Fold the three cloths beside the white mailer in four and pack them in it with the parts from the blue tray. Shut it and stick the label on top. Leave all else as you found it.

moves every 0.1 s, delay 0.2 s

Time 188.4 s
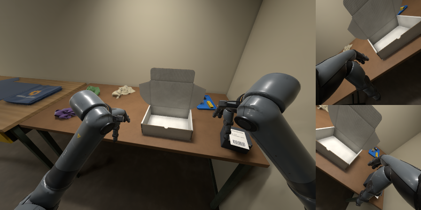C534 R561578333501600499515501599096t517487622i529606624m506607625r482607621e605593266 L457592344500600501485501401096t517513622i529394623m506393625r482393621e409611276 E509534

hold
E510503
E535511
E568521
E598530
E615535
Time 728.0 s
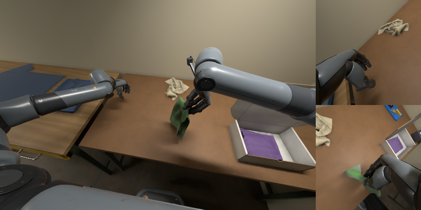C549 R534599332448585494584553510000t515536624i524552625m506552625r487548621e611554280 L445625386502600505466505406040t517481623i526425625m506425625r485425621e386560288 E509549

R523522486500510501500
R525524488500509500500
R526524491500507500500
R526524494499505499500
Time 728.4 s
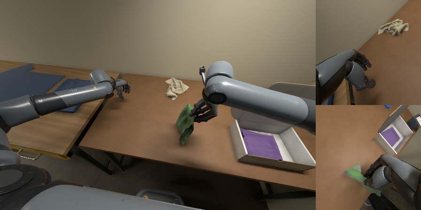C549 R543608327446584502584554496000t515536624i524551625m506552625r487548621e618556270 L445625386502600505466505406040t517481623i526425625m506425625r485425621e386560288 E509549

R525523495499504498500
R524523497500503497500
R525522496500503497500
R526521496500503497500
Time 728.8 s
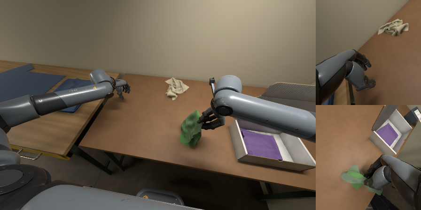C549 R556619325448586505585552490000t515536624i524551625m506552625r487548621e622557261 L445625386502600505466505406040t517481623i526425625m506425625r485425621e386560288 E509549

R526519496500503498500e506496485
R527518496500501497500e505494487
R529516496500500496500
R529515495499500495500
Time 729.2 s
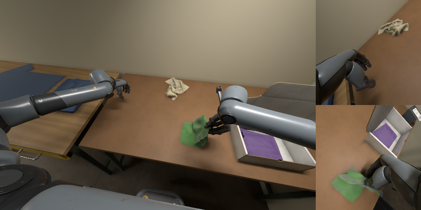C549 R566626323451587506586549488000t515536624i524552625m506552625r487548621e624555255 L445625386502600505466505406040t517481623i526425625m506425625r485425621e386560288 E509549

R528513496499500495500
R524511496500500496500
R517507497
R509504499500501499500
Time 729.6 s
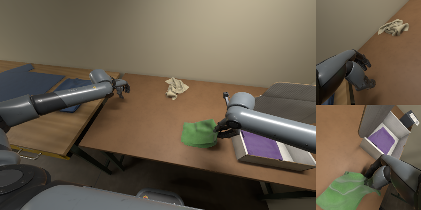C549 R578632322457590506589543488000t515536624i524552625m506552625r487548621e626554250 L445624386502600505466505406040t517481623i526425625m506425625r485425621e386560288 E509549

R503501500
hold
hold
hold
R502496499501500499500
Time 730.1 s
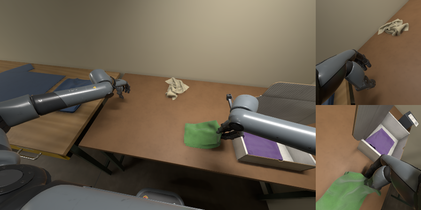C549 R580633321458590506589543487000t515536624i524552625m506552625r487548621e626553249 L445624386502600505466505406040t517481623i526425625m506425625r485425621e386560288 E509549

R506491498502500499500
R510486496503500499500
R512484495504499498500
R515485496505499498500
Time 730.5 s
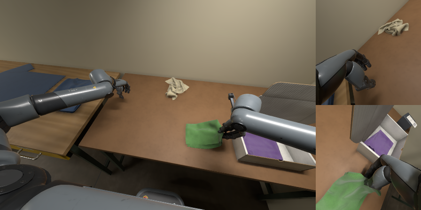C549 R583629320459591509590542488000t515536624i524552625m506552625r487548621e627550246 L445625386502600505466505406040t517481623i526425625m506425625r485425621e386560288 E509549

R516486496504500499500
R518488496503500499500
R519490497503500500500
R520491497503500501500
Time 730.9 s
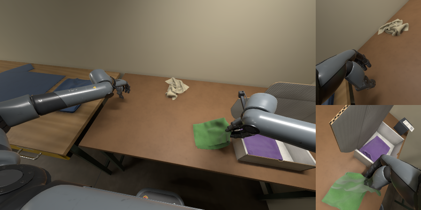C549 R589624319461591514591541491000t515536624i524552625m506552625r487548621e627543239 L445624386502600505466505406040t517481623i526425625m506425625r485425621e386560288 E509549

R521491496503500501500
R522493496503500501500
R522495496503500501500
R523496497
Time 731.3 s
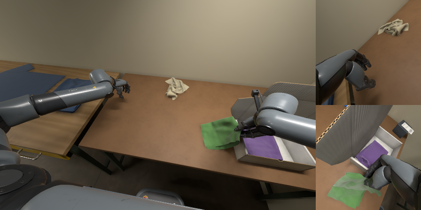C549 R600620318459589518590543493000t515536624i524552625m506552625r487548621e626535232 L445624386502600505466505406040t517481623i526425625m506425625r485425621e386560288 E509549

R523498496502499500500
R522501496501499501500
R522502497
R522502497500500501500
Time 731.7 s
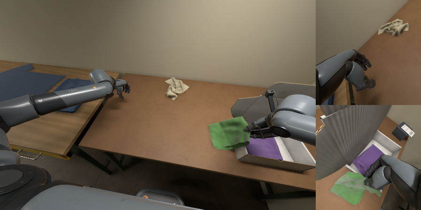C549 R608620316458589520590544495000t515536624i524552625m506552625r487548621e625529227 L445624386502600505466505406040t517481623i526425625m506425625r485425621e386560288 E509549

R522503497501500501500
R522504496
R522504496500500501500
R522504497
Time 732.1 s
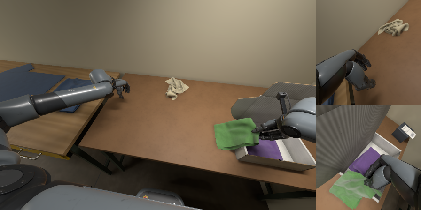C549 R619621315457588520589545495000t515536624i524552625m506552625r487548621e624527225 L445624386502600505466505406040t517481623i526425625m506425625r485425621e386560288 E509549

R522505497
R521507497
R520508497
R520509497
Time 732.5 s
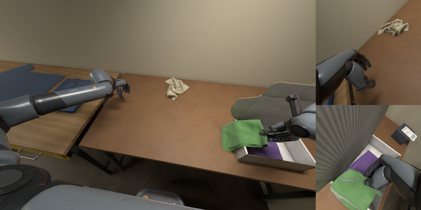C549 R628624314456587520589546495000t515536624i524552625m506552625r487548621e624527224 L445624386502600505466505406040t517481623i526425625m506425625r485425621e386560288 E509549

R520509497
R520510497500500499500
R519510497500501497500
R519509497499501495500
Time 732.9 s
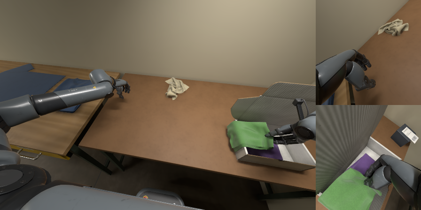C549 R635627313456588520589546495000t515536624i524552625m506552625r487548621e625529225 L445624386502600505466505406040t517481623i526425625m506425625r485425621e386560288 E509549

R518509497498501493500
R518511497498501491500
R517512498498502491500
R516512498498502490500
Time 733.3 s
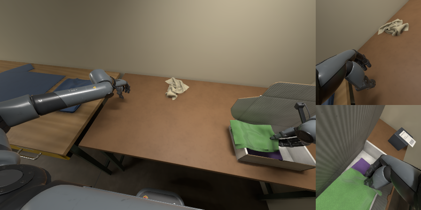C549 R645633311467593518593535493000t515536624i524552625m506552625r487548621e626532226 L445624386502600505466505406040t517481623i526425625m506425625r485425621e386560288 E509549

R515513498497502488500
R514514498496502485500
R512514498496502485500
R509512499497502487500
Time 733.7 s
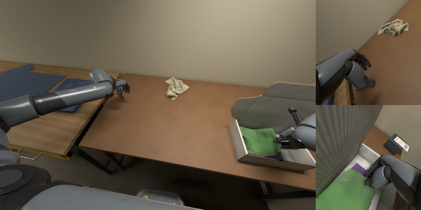C549 R651638311482597515598519489000t515536624i524552625m506552625r487548621e627538229 L445624386502600505466505406040t517481623i526425625m506425625r485425621e386560288 E509549

R506509499497502491500
R503505499499501495500
R501502500500500498500
hold
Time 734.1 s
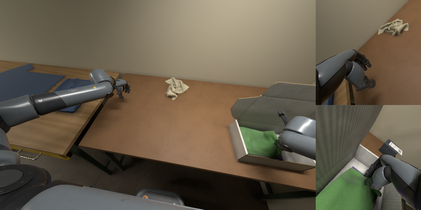C549 R655642310496599511599505487000t515536624i524552625m506553625r487548621e628543231 L445624386502600505466505406040t517481623i526425625m506425625r485425621e386560288 E509549

hold
R502502499
R504504498499500500500
R506506498498500500500
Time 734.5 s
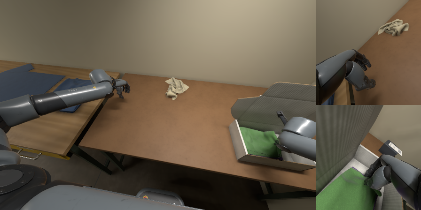C549 R655642310497599511599505487000t515536624i524552625m506553625r487548621e628544232 L445624386502600505466505406040t517481623i526425625m506425625r485425621e386560288 E509549

R506506499e500501506
R503504499499500499500e500499504
R501500500e500500501
hold
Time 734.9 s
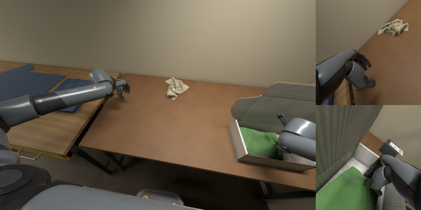C549 R657645309498600509599504487000t515536624i524552625m506553625r487548621e628545233 L445625386502600505466505406040t517481623i526425625m506425625r485425621e386560288 E509549

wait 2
Rt504520493
Rt503512496i500496498m500499498r500506500
Rt503499499i501508500m500508499r499512500
Rt502491500i501514501m500514500r499515500
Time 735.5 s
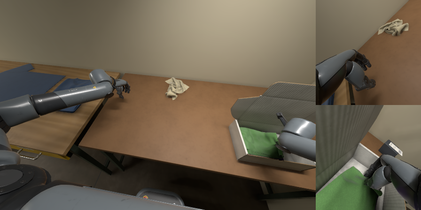C549 R657644309498600509599503487000t515537624i524552625m506553625r487549621e628545233 L445624386502600505466505406040t517481623i526425625m506425625r485425621e386560288 E509549

Rt502488501i501513500m500513500r499509499
Ri501509500m500507500r499508500
Rt500496500r499506500
Ri500501500
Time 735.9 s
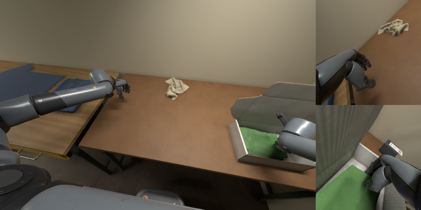C549 R657644309498600509599503487023t517527624i525566625m506567625r486563621e628545233 L445624386502600505466505406040t517481623i526425625m506425625r485425621e386560288 E509549

hold
hold
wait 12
R500494500501500501500
R500486500502500501500
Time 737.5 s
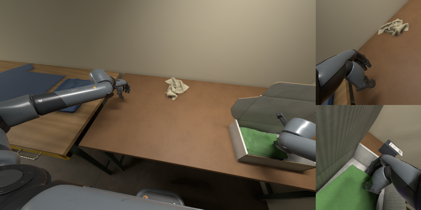C549 R657644309498600509599503487024t517526624i525567625m506567625r486568621e628545233 L445624386502600505466505406040t517481623i526425625m506425625r485425621e386560288 E509549

R499479500503500501500
R496475500503499503500
R490475501503497505500
R482479501502495506500
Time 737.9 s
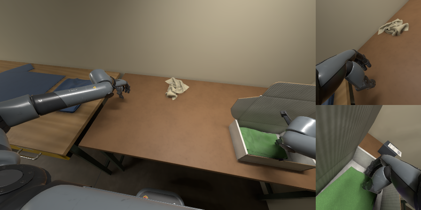C549 R657638310496599512599506487024t517526624i525567625m506567625r486568621e627539230 L445624386502600505466505406040t517481623i526425625m506425625r485425621e386560288 E509549

R476482502501494506500
R473483503501494506500
R473485502501492505500
R473486502501488505500
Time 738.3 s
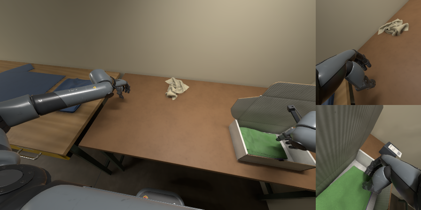C549 R648629310487598514599514494024t517526624i525567625m506567625r486568621e625531226 L445624386502600505466505406040t517481623i526425625m506425625r485425621e386560288 E509549

R474488501500486504500
R473489501500486504500
R473490501500486504500
R474491501500486504500
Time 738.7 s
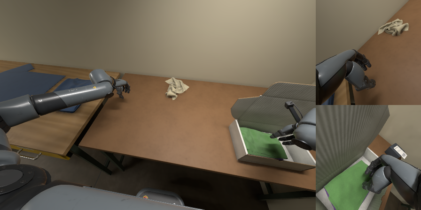C549 R636623311478597512597521512024t517526624i525567625m506567625r486568621e623525222 L445624386502600505466505406040t517481623i526425625m506425625r485425621e386560288 E509549

R477493501500488503500
R483495500500492502500
R491498500500496501500
R498499500
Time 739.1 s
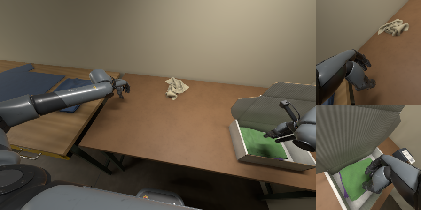C549 R625620311471596507592525530024t517526624i525567625m506567625r486568621e622522220 L445624386502600505466505406040t517481623i526425625m506425625r485425621e386560288 E509549

hold
hold
R498500499500496501500t500495500i500505500m500505500r500505500 L502500500
R496499498500491501500t500490500i501510500m500511500r499510500 L504500501501501500500
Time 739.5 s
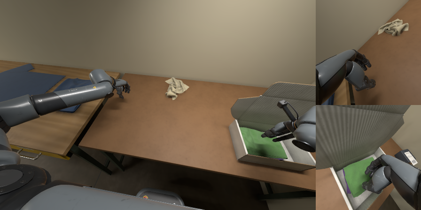C549 R624619311471595507591526532024t517526624i525567625m506567625r486568621e621522220 L445624386502600505466505406040t517481623i526425625m506425625r485425621e386560288 E509549

R493499498499487501500 L507499501502501499500
R490498499499484501500t500494500 L509499501502501499500
R489498500499481501500 L511500501502501499500
R488498500498481501500i500501500 L512500502503501499500
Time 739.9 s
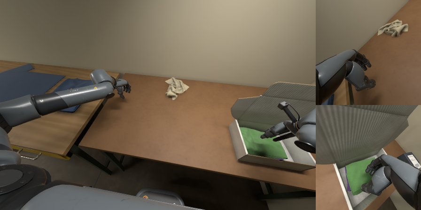C549 R621619310469595500584528547044t517517624i526577625m506578625r485577621e620520219 L448624387503600507465507407040t517481623i526425625m506425625r485425621e386561288 E509549

R486499500498481501500 L512500501503501499500
R485499501499482501500 L513500501503501499500
R485499502499482501500 L514500501502501499500
R484499503499482501500 L514500501502501499500
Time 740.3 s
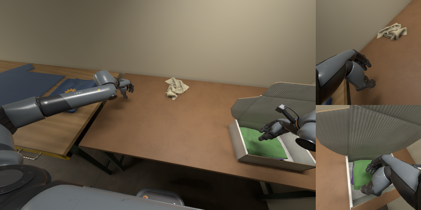C549 R616618310468594490569530566045t517516624i526577625m506578625r485578621e620520219 L452624388504599510464511407040t517481623i526425625m506425625r485425621e388564289 E509549

R483499503498482501500 L515499502503501499500
R482500503498481501500 L516500501503502499500
R482500503499481501500 L515500501502502499500
R482499503500482500500 L516500501502501498500
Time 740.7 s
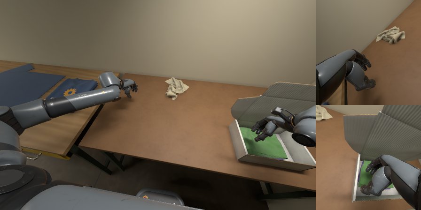C549 R609618311471594480548533582045t517516624i526577625m506578625r485578621e621522221 L459624388505599514463515408040t517481623i526425625m506425625r485425621e390567291 E509549

R479500504503483498500 L517500501504501498500
R477500504505483497500 L518501501504502498500
R474500504506483497500 L519502501504502498500
R473501506507483496500 L521502500504502498500
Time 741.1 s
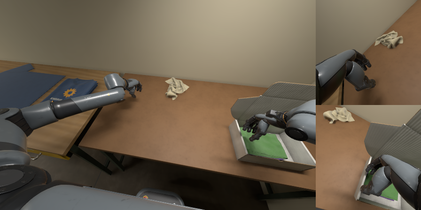C549 R600618312479594475525530592045t517516624i526577625m506578625r485578621e622524222 L466624389508598518461520410040t517481623i526425625m506425625r485425621e392572292 E509549

R472502507507483496500 L522502500504502498500
R471501508506483496500 L523502500504502498500
R471501508506484496500 L523503500504502498500
R472502509507484496500 L523504500504503498500e511512504
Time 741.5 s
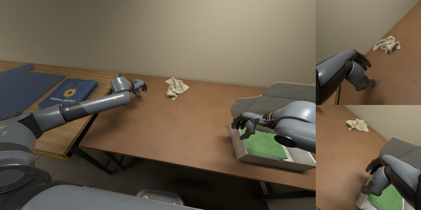C549 R589619315490598480501520598045t517516624i526577625m506578625r485578621e624528225 L475625390511597523459526413040t517481623i526425625m506425625r485425621e396578294 E509549

R473501509507483497500 L524503501504503498500e512512504
R474501509507484497500 L525502501505502498500e514514503
R477500510511491499500 L524503501504501498500
R479500510515497502500 L524503500504501498500
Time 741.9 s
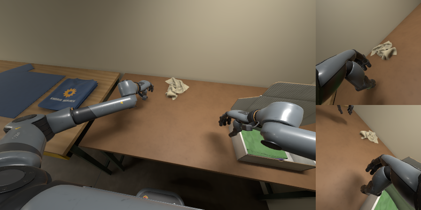C549 R578619319500599489477511597045t517516624i526577625m506578625r485578621e626535230 L486626390515595528456532416040t517481623i526425625m506425625r485425621e402583295 E509549

R480500510517501504500 L524502500504501497500
R480501511518502505500 L524502500504501497500
R481501514518502505500e503525503 L524503501504501498500
R483501517518502505500e503532503 L525503501504501498500
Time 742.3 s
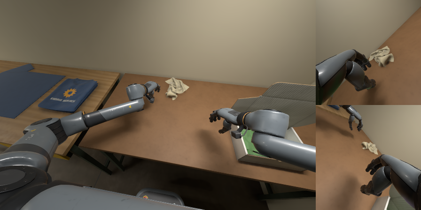C549 R568619325498599511474489596045t517516624i526577625m506578625r485578621e628542230 L496628391518592534456538419040t517481623i526425625m506425625r485425621e409590296 E509549

R483501519518502505500 L526503501504502498500
R485502518517503505500 L525503501504501498500
R488501515515502504500 L520502501503501498500
R492501511511501502500 L514501500
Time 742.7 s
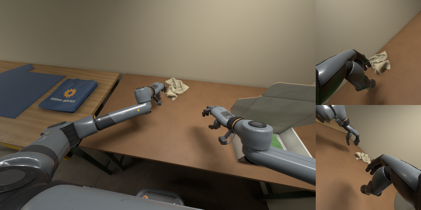C549 R560620333491593536479463590045t517516624i526577625m506578625r485578621e628559231 L507629391522590538455544422040t517481623i526425625m506425625r485425621e417596297 E509549

R495501506506501501500 L508500500501500499500
R498500503
hold
hold
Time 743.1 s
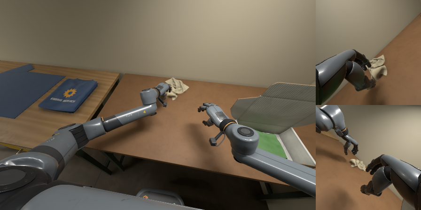C549 R557620337489587549482450585045t517516624i526577625m506578625r485578621e626568231 L513630392523589540456546423040t517481623i526425625m506425625r485425621e421598297 E509549

L505500505499501501500t500498500i500503500m500502500r500503500
L511500510497501502500t500496500i500502500m500501500
L518502515495501504500t500498500i500502500m500502500
L521504518493501505500t500497500i500502500
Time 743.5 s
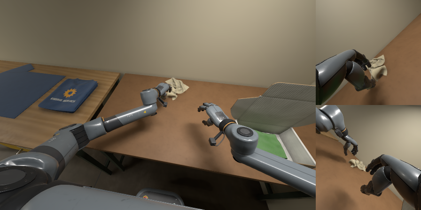C549 R557620338490587549482450585045t517516624i526577625m506578625r485578621e626568231 L515630394523590538455545423037t517480623i526427625m506426624r485427621e424596300 E509549

L521506519492501505500t501493499i500505499m500503499
L520508518492501505500t500501500i500500501m500501500
L517509515493502505500i500498500m500499500
L515510514493502505500
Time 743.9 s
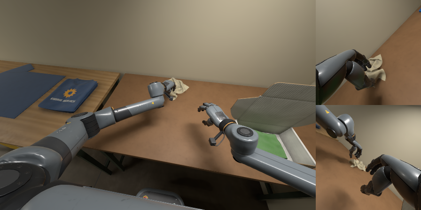C549 R557620338490587549482450585045t517516624i526577625m506578625r485578621e626568231 L522633400517594529451534419029t517475623i526430624m506428624r485427621e436589309 E509549

L513515513493501504500m500499500
L512517511494500504500
L508516508495500504500
L505512505496500503500
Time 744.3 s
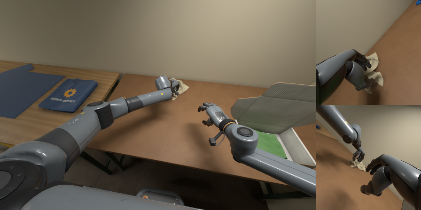C549 R557620338490587549482450585045t517516624i526577625m506578625r485578621e626568231 L529639406512598518448521417035t517479623i526427624m506427624r485427621e451583313 E509549

L502507502
hold
hold
hold
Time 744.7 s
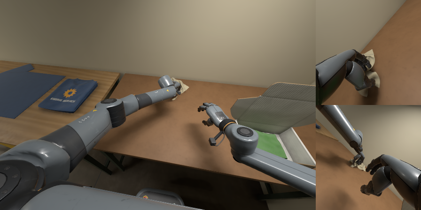C549 R557620338489587549482450585045t517516624i526577625m506578625r485578621e626568231 L530643408508599513447516417035t517479623i526427624m506427624r485427621e457581313 E509549

L499509500500499500500
L499517501
L500513500
hold
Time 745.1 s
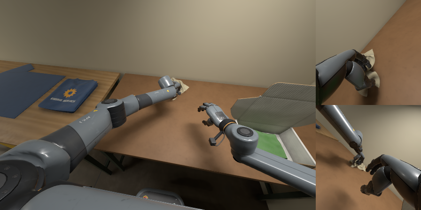C549 R557620338490587549482450585045t517516624i526577625m506578625r485578621e626568231 L530647408508599513448516416036t517479623i526427624m506427624r485427621e460582312 E509549

hold
hold
L500500500
L500502500
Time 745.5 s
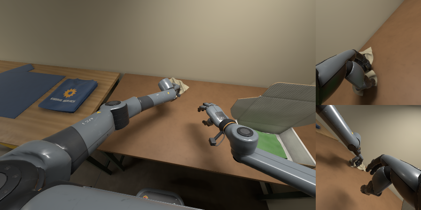C549 R557620338489587549482450585045t517516624i526577625m506578625r485578621e626568231 L530648408508599514448516416036t517479623i526427624m506427624r485427621e461582312 E509549

L501503500
L500504500
L500504500
L500504500
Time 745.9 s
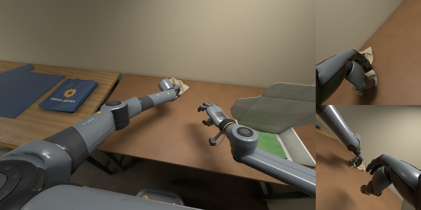C549 R557620338489587549482450585045t517516624i526577625m506578625r485578621e626568231 L530649408508599513448516416036t517479623i526427624m506427624r485427621e462583311 E509549

L500500500
hold
hold
hold
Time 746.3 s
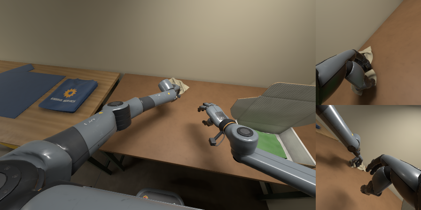C549 R557620338489587549482450585045t517516624i526577625m506578625r485578621e626568231 L530649408508599513448516416035t517479623i526427624m506427624r485427621e462583312 E509549

hold
hold
Lt500499500i500501500m500501500r500502500
Lt500496500i500504500m500504500r501506500
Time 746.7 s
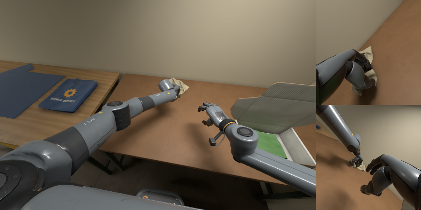C549 R557620338489587549482450585045t517516624i526577625m506578625r485578621e626568231 L530649408508599513448516416035t517479623i526427624m506427624r485428621e462583311 E509549

L500501500
Lt500496500i500504500m500504500r501506500
L500501500t500497500i500504500m500504500r501506500
Lt500497500i500504500m500504500r501506500
L500501500t500497500i500504500m500504500r501506500
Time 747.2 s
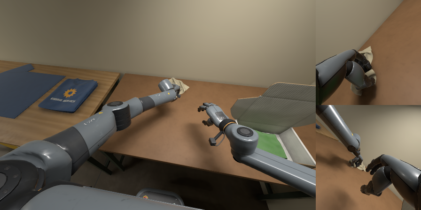C549 R557620338489587549482450585045t517516624i526577625m506578625r485578621e626568231 L530649408508599513448516416026t517475623i525432624m506432624r486435621e462583311 E509549

L500502500t500497500i500504500m500504500r501506499
Lt500497500i500504500m500504500r501506499
Lt500497500i500504500m500505500r501506500
Lt500497500i500504500m500505500
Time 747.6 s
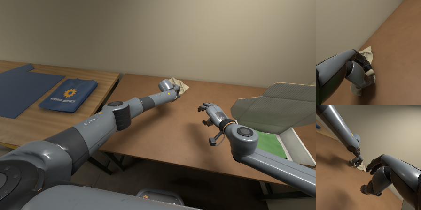C549 R557620338490587549482450585045t517516624i526577625m506578625r485578621e626568231 L530649408508599513448516416017t517471623i525437625m506438624r487443621e463583311 E509549

Lt500496500i500504500m500505500r500505500
Li500505500m500505500r501506500
Lt500496500i500505500m500505500
Lt500496500i500505500m500505500
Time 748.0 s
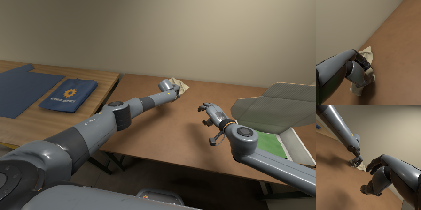C549 R557620338489587549482450585045t517516624i526577625m506578625r485578621e626568231 L530650408508599513448516416009t517468623i525442625m506443624r487448621e463583311 E509549

Li500505500m500505500
L500502500t500496501i499506500m500505500
Lt500495500i499506499m500505500
Lt501497499i500504499m500502499
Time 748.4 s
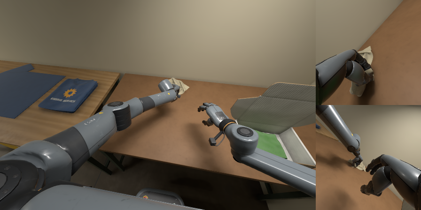C549 R557620338489587549482450585045t517516624i526577625m506578625r485578621e626568231 L530650408508599514448516416001t516465624i524446625m506448625r487452622e463583311 E509549

L499502500t501488496i499509497m500506497
Lt502481494i499512495m500508496
Lt503477492i499513495m500509496
hold
